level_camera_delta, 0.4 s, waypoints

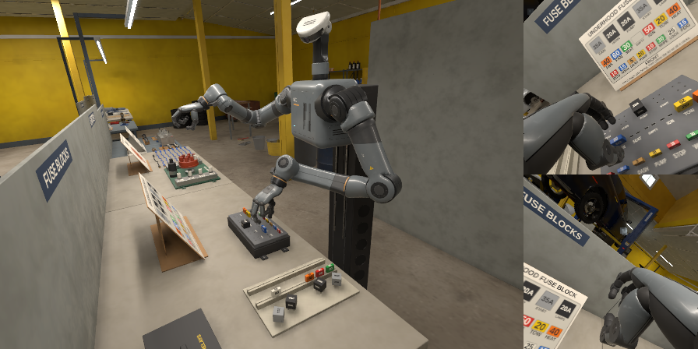R -369 192 1219, -38 92 -12, -88 -40 -25, 13, tips 17 26 108, 26 67 109, 6 44 75, -13 41 67. L -25 512 942, -3 100 -2, 83 4 55, 40, tips 17 -18 123, 26 -75 125, 6 -75 124, -13 -40 66. Base. Camera 626, -2 33 94, 100 6 0

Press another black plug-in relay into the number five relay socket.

R500500500500500500501t500500500i500500500m500500500r500500500 L572500371501487499499t500499500i500500500m500500500r500500499 B500500500
